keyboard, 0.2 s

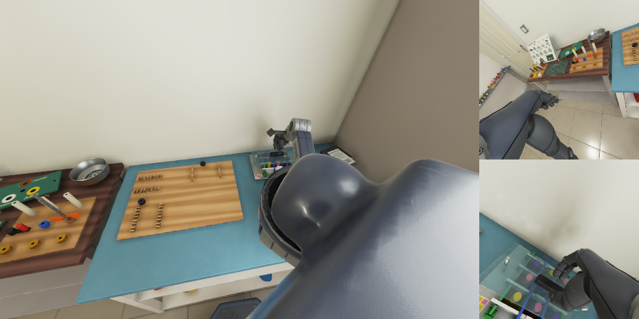R 196 574 668, -3 100 0, -11 -1 99, 24, tips 15 27 125, 23 66 126, 6 66 125, -10 40 63, -21 40 57. L -497 319 -193, 0 100 0, 79 0 -62, 96, tips 15 12 123, 21 -106 124, 4 -106 125, -13 -107 122, -28 -104 102. Base. Head -52 44. Camera 693, 0 70 72, 100 0 0

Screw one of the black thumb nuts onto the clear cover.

R> d1 r2 x1 ring 0 0 2 little 0 0 1
